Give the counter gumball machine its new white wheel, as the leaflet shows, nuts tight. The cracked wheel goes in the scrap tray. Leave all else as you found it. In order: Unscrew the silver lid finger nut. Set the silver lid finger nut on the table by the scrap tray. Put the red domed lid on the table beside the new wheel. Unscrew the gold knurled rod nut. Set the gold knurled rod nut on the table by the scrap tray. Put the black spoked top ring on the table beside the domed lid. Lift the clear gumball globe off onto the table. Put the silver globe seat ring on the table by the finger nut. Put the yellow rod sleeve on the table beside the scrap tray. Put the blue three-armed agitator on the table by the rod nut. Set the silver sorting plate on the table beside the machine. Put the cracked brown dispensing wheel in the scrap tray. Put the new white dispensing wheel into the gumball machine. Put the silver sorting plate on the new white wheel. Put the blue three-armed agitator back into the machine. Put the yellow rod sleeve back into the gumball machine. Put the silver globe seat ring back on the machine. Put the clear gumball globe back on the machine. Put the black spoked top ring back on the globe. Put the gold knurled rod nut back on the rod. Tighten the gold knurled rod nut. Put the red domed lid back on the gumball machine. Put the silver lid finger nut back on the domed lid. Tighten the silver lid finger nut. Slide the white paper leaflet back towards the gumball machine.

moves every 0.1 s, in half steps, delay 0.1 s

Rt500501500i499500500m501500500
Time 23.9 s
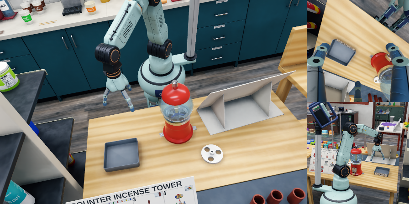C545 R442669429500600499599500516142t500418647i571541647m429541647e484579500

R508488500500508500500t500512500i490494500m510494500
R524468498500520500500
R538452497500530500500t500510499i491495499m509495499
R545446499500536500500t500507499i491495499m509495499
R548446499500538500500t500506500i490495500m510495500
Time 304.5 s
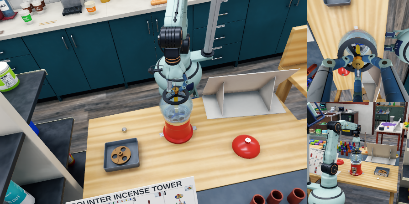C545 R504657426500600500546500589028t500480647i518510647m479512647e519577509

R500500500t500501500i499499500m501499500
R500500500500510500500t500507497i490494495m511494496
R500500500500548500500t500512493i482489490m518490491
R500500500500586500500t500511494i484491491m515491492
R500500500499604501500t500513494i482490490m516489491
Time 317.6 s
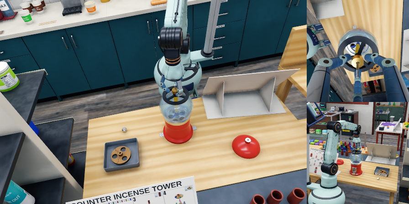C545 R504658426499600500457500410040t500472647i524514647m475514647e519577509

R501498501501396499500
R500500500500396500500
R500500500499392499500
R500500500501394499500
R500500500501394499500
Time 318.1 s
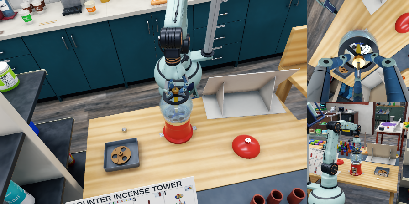C545 R504658426500600499543500410040t500472647i524514647m475514647e519577509

R500500500500394500500
R500500500499394499500
R500500500499394499500
R500500500500396500500
R500498500500394500500
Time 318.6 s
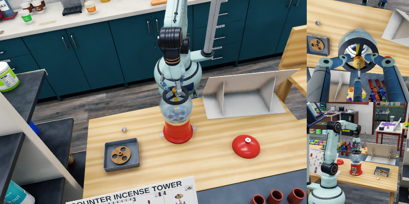C545 R504657426500600499600500496040t500472647i524514647m475514647e519577509

R500500500500400500500
R500500500500438500500
R500500500500476500500
R500500500500496500500
hold
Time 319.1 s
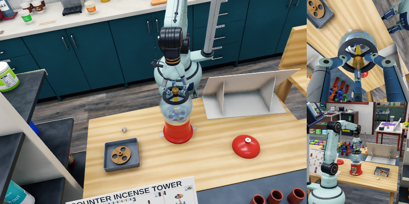C545 R504657426500600500585500552040t500472647i524514647m475514647e519577509

Rt500506500i496498500m505498500
hold
R500500500500502500500t500506500i495497500m505498500
Rt500506500i495497500m505497500
R500500500500502500500t500506500i495497500m501500500
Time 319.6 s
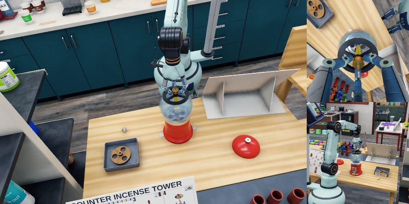C545 R504657426500600500586500551028t500479647i519511647m480512647e519577509

R500500500500502500500t500506500i498499500
R500500500500502500500t500504498i495497497m506496497
R500500500500502500500t500510494i486492492m516490492
R500500500500502500500t500514492i481489489m521488489
R500500500500502500500i482490490m519489490
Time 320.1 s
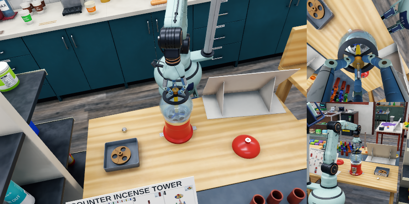C545 R504657426500600500587500550024t500482646i517510646m481511647e519577509

R500498500500510500500t500513494
R500498500500544500500
R499500501500580500500
R499500501500598500500
R500500500501602501500t500515493i479490489m520487489
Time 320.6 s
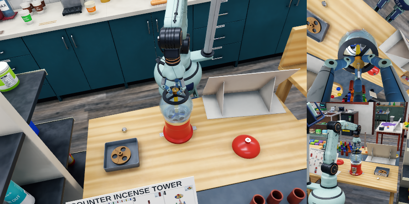C545 R504658426501600499600499501023t500483646i518509646m482511646e519577509

R500500500501602501500t500517492i477489487m522486487
R500500500500602503500t500518491i474488485m523485486
R499500499499602501500t500518490
R499500499500604500500
R499500499500604500500
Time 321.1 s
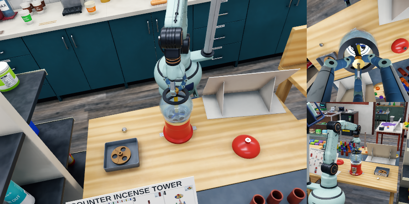C545 R504658426500600500566500425023t500483646i518509646m483511646e519577509

R499500499500602500500
R499500499499602501500
R497500497500602503500
R497502497501602501500
R497502497500604500500i472491485m520485487
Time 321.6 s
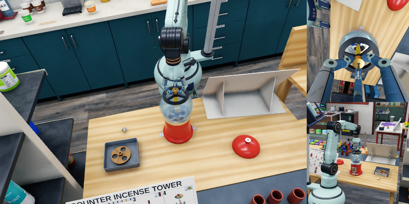C545 R504658426500600500467500405023t500482646i519507646m485511646e519577509

R497502497499604501500
R497502497499604501500
R497502497500604500500i471494485m518485488
R497502497501596501500
R497502494500560503500t501520490i469497485m515482488
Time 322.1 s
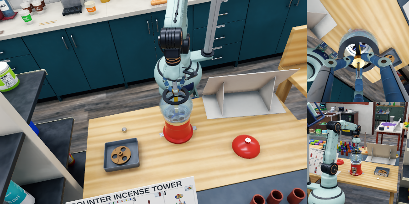C545 R504658426500600501404500470023t500481646i521504646m488513645e519577509

R496502496499522501500
Rt501521489i471502486m515478487
hold
R494502500500506500500t501521489i471504486m514476487
R494502500500530500500
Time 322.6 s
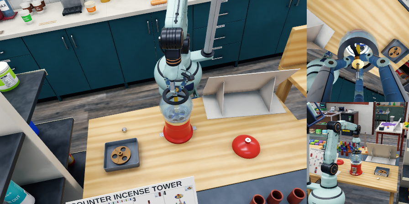C545 R505658426500600500402500480022t500482646i518502645m486513646e519577509

R494500500501552501500t501521489i470505486m514475486
R494500500501540501500t501521489i470506486m513473486
R494502500500518500500t501520490i470507487m512472486
Rt501520489m512471485
Rt501520489m513471485
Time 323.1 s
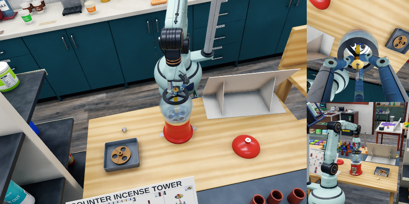C545 R504658425500600500400500506021t500482646i517501645m486514646e519577508

Rt501516493i477504491m513479489
R494500503t500505498i493500498m505494498
Rt500499500i501501500m499500500
Rt500497500i502503500m497501500
Rt500496499i503505500m494502500
Rt500493499i506508500m491502500
Rt500493499i507509501m492500500
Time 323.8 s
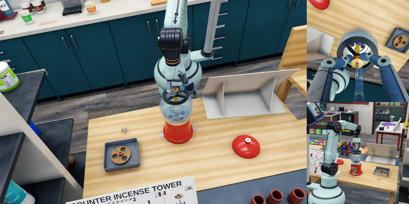C545 R504658426500600500400500507030t500476646i522503645m483516646e519577509

Rt500496500i503509501
Rt500500501i499506501m497499500
Rm499499501
R500494500
R500470500
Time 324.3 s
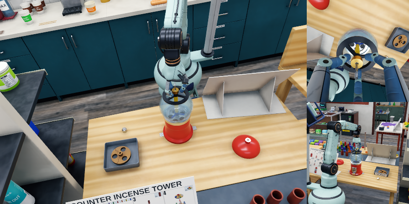C545 R504658426500600500400500507041t500472647i525514646m476515646e519577509

R500446500
R500428500
R501422499
R507438496500496500500
R518462492500494500500
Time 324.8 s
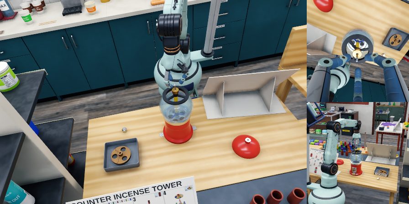C545 R504641425500600500400500506040t500472647i524514646m476514647e520577511

R541492483500490500500
R563520477501484501500
R577542471500480500500
R583556468500480500500
R583564468501480499500
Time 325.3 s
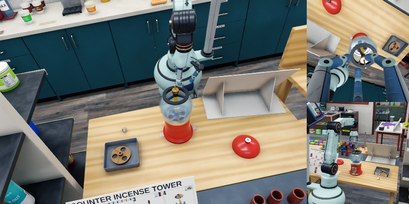C545 R519645420499600500400499493040t500472647i524514646m476514647e521579505

R581566469500478497500
R578568469499478499500
R578568469499478499500
R578570469499478499500
R577572471499478499500
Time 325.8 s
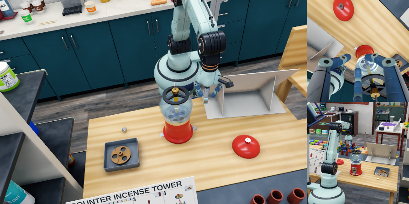C545 R541663411499600501404499473040t500472647i524514646m476514647e526584493

R577574471499478499500
R577574471499478499500
R576574472500478497500
R574574471500478497500
R573576470499478499500
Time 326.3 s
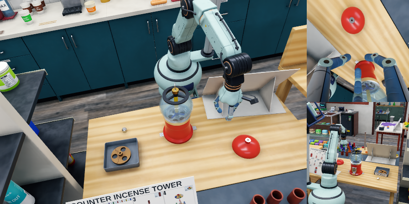C545 R559681404499600501410500456040t500472647i524514646m476514647e534592482

R573576472499478499500
R573578472499478499500
R569574474499480499500
R553560479499484499500
R535542486499488499500
